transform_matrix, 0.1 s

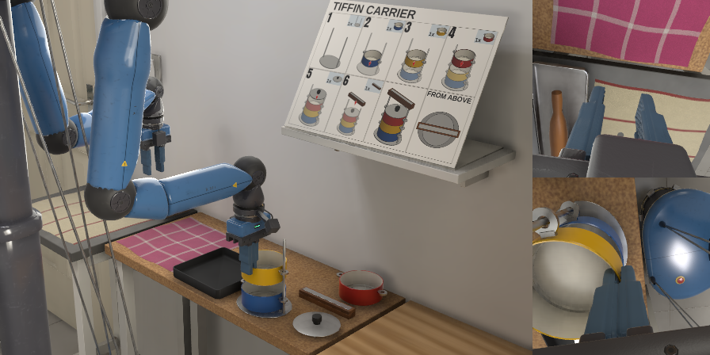R 317 -266 114, -1 0 -100, -100 1 1, 3. L 477 256 186, 0 0 -100, -100 9 0, 32. Base. Camera -792 -1335 876, 69 64 -34, 68 -74 0
right matrix: -0.009 -1.000 -0.005 0.317 -1.000 0.009 0.001 -0.266 -0.001 0.005 -1.000 0.114; gripper: 0.003
left matrix: -0.087 -0.996 0.000 0.477 -0.996 0.087 0.000 0.256 0.000 0.000 -1.000 0.186; gripper: 0.032
base: 0.000 0.000 0.000

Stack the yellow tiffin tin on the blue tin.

right matrix: -0.010 -1.000 0.002 0.317 -1.000 0.010 0.000 -0.266 0.000 -0.002 -1.000 0.092; gripper: 0.000
